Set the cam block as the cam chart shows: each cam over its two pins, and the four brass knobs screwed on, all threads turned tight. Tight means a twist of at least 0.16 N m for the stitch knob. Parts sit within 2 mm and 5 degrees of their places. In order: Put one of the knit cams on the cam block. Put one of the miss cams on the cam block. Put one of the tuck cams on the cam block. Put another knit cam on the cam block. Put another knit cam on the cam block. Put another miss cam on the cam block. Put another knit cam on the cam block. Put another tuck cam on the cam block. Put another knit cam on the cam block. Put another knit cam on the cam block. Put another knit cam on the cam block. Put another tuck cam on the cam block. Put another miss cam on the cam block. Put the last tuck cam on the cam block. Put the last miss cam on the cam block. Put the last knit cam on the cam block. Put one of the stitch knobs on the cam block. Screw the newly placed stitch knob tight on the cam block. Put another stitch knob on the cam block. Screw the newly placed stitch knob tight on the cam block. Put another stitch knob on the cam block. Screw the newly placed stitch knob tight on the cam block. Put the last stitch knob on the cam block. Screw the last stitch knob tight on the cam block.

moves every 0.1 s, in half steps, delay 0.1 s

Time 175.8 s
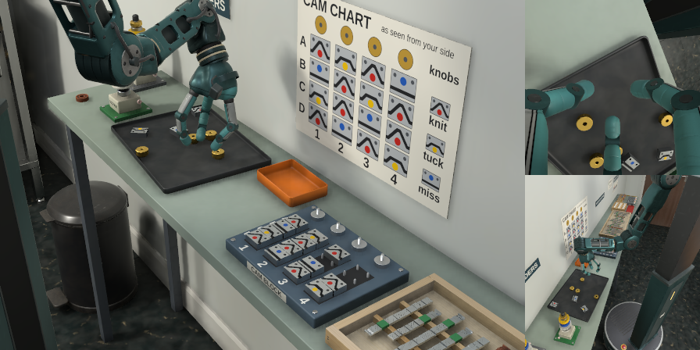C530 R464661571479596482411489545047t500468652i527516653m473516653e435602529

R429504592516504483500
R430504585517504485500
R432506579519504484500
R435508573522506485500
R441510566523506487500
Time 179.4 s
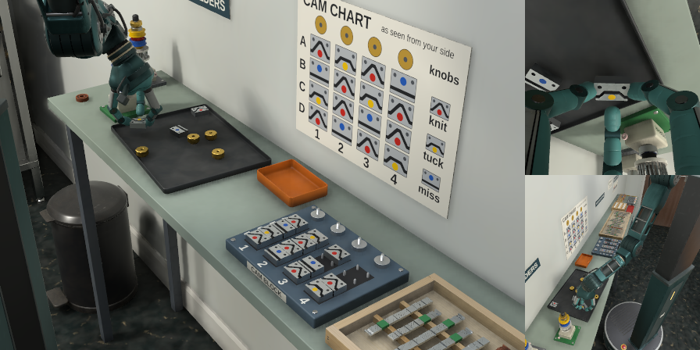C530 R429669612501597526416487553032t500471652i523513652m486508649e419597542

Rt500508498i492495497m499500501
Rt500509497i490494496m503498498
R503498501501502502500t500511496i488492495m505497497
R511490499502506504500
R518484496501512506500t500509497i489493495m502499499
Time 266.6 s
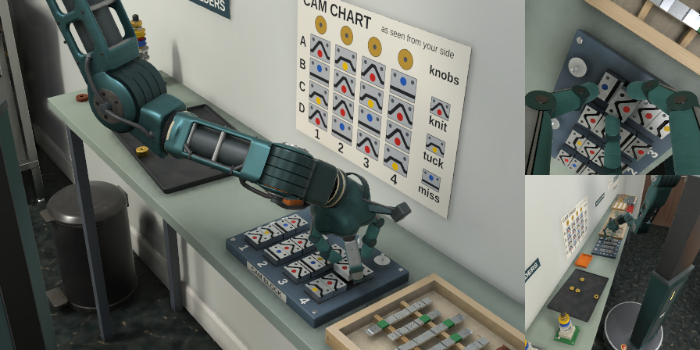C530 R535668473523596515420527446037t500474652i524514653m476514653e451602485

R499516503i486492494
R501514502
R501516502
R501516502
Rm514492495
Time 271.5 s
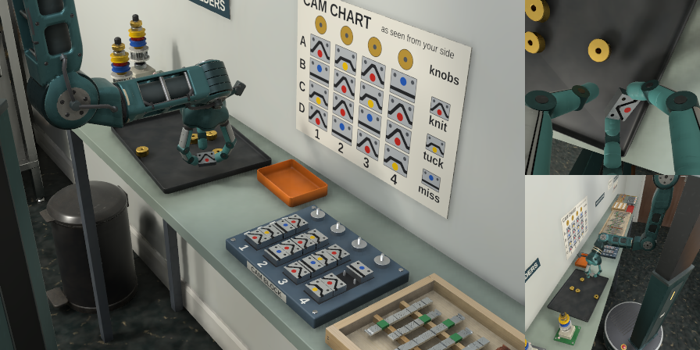C530 R470670568495597525523525406037t500474652i523513652m477514653e423608500

hold
R500506500i479488490
R500516500
R500522500m520489490
R500522500
R500514500
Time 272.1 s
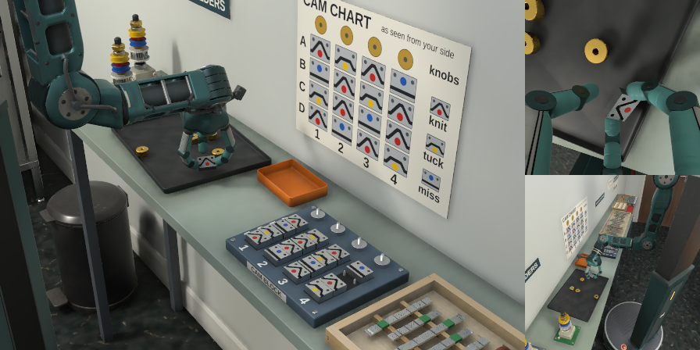C530 R470674568495597525523525406037t500474652i523513652m477513652e424608500

R500506500
hold
Rm520488490
hold
Rt500494500i484491491m515491491
R500498500t500491500i488493492m511493492
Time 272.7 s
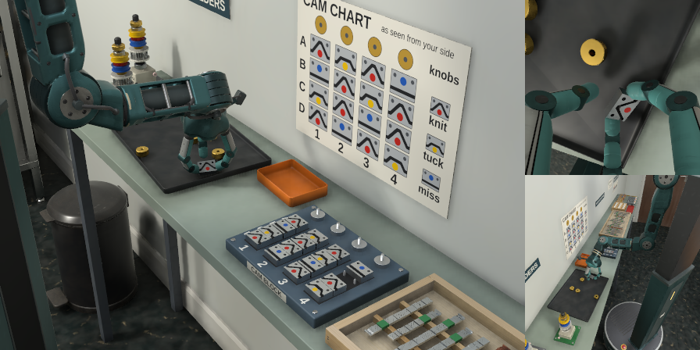C530 R470675568495597525523526406039t500471653i523513652m476514652e424608501

Ri489494492m510494493
Ri491495493m509495494
R499498498i492495495m508495495
R500496500i493496497m507496497
R500496500i495497498m506496498
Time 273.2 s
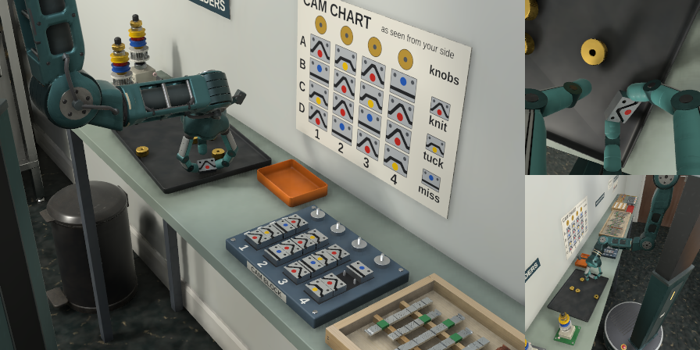C530 R470675568495597525523525406044t500465652i523513649m475514650e424608500

Ri496498499m505497498
Ri497498500m504498499
Ri498499500m503498499
Ri499500500m502499500
Ri500500501m501499500
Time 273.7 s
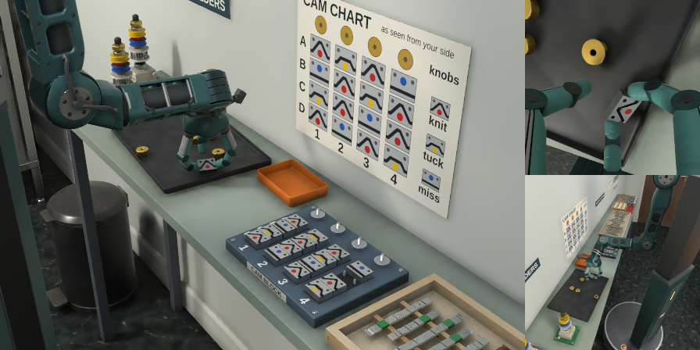C530 R470674568495597525523525406045t500465652i525514650m475514650e424608500

R500498500t500501499i501500501m499501501
R500494500t500503499i500500501
R500486500
R500476500m500500501
R500476500t500500501i502501501m498501502
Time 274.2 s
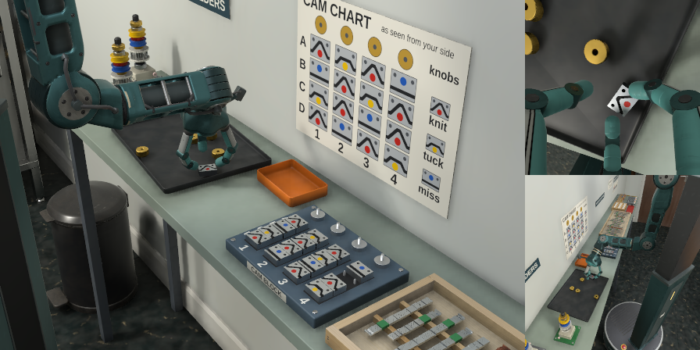C530 R470671568495597525523526406045t500468652i525515652m474515651e423608500

R500484500501498502500t500501500i499500500m501500500
hold
R501500502500498500500t500501500i502501500m499500500
R499504503
R499506503500498500500
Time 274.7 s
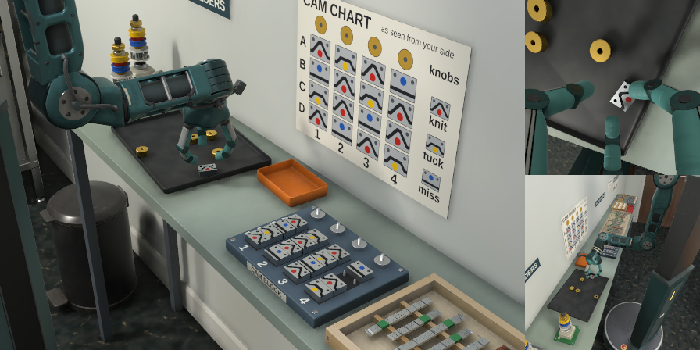C530 R469670568494597525525526407046t500469652i527516652m473516652e424608500

R500504500
hold
hold
hold
R500516500500504500500
R501528502500506500500
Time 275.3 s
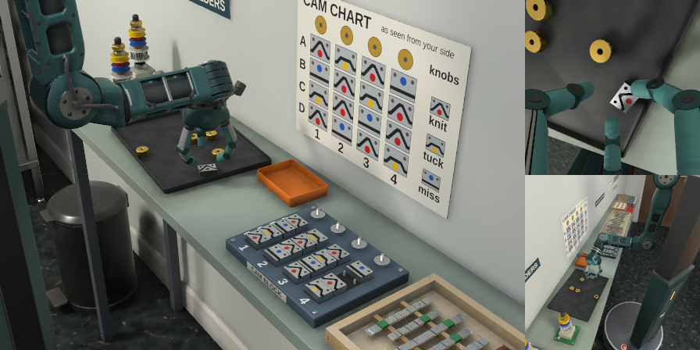C530 R470672568494597525524526406047t500469652i528516652m473516652e424608501

R501528502
R501518502500502500500
R500510500
hold
hold
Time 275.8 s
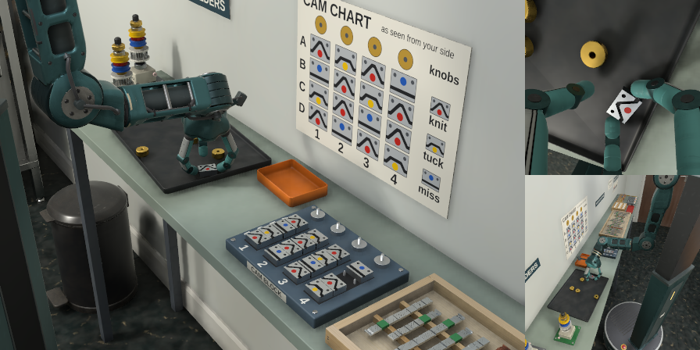C530 R470676568494597525522526406047t500469652i528516652m473516652e424608501

Rt500504500i496498500m504498500
R502502499
Rt500504500
Rt500501500i499499500m501499500
Rt500503499i494497498m506496498
Rt500507497i489493495m512493495
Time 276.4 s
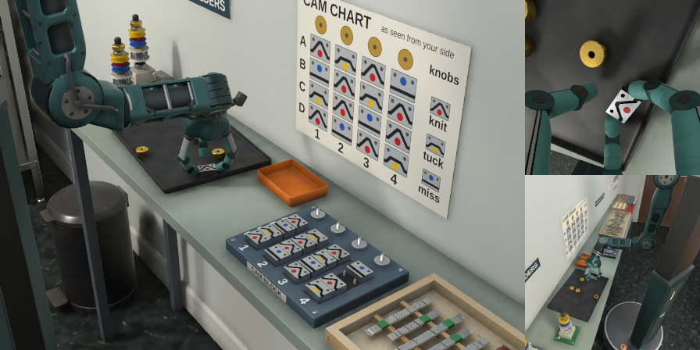C530 R470676568494597525522526406039t500474652i524514652m475514652e424608501

R500494500t500510496i486492493m515491493
R500482500t500507497i487492494m514492494
R500468500
R500462500
R498474501
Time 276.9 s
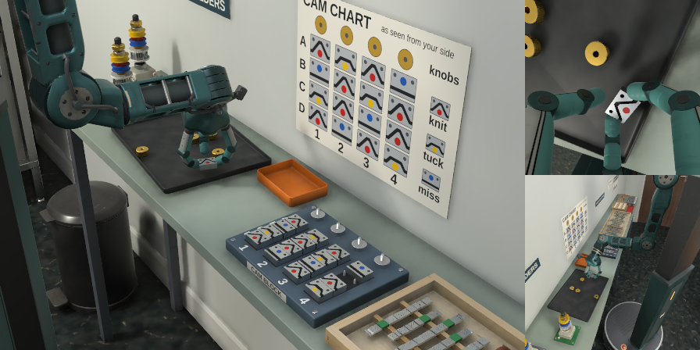C530 R470670568494597525522526406032t500482648i523514651m476514652e423608500

hold
hold
hold
R507492492501502502500
R516482483502506504500
R525476477502510504500
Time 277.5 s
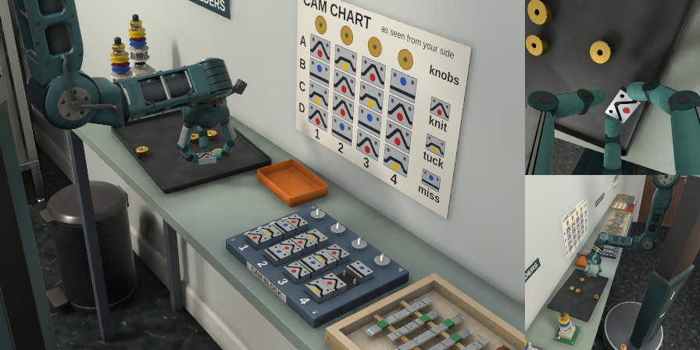C530 R471668567494596526521526406032t500482648i523514651m476514652e423608500

R530474470502512504500
R538472460502516504500
R546472452502520504500
R552476442500522504500
R557480435498526505500
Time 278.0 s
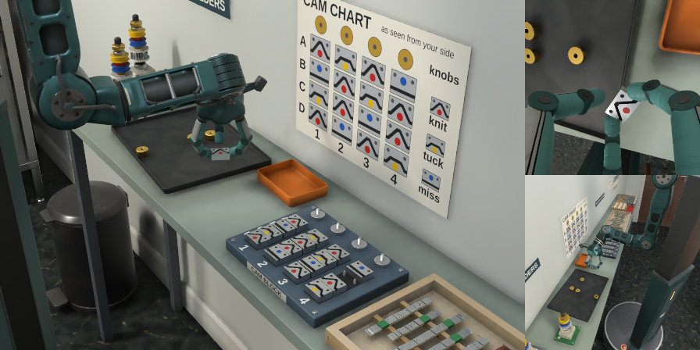C530 R480661557494596529506529404032t500482648i523514651m476514652e424608500

R562484426498530505500
R564486421499532503500
R568490414498532501500
R568492410496534502500
R570496405498536501500
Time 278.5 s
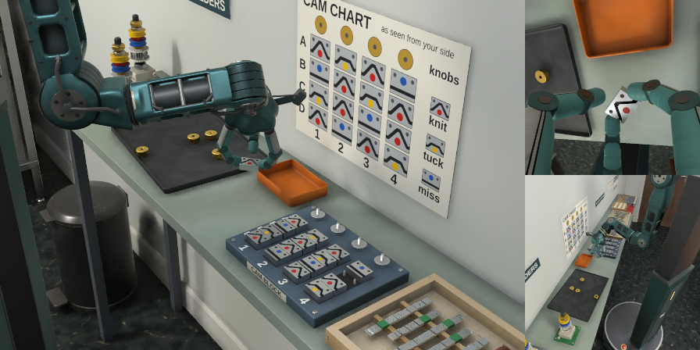C530 R499657534500596529475528407032t500482648i523514651m476514652e429608500

R571498402498536501500
R568500401497536499500
R566504402497536499500
R562508402497534499500
R558510404496532497500
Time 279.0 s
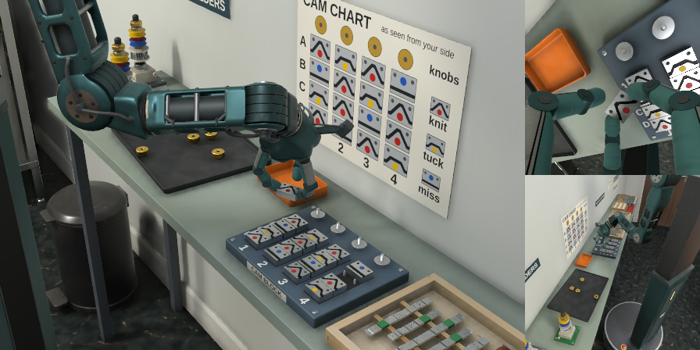C530 R516658510508596528448528419032t500482648i523514651m476514652e439606495

R555512407496532497500
R552516413496530497500
R545520418496528497500
R537526425495526498500
R531526434493522499500
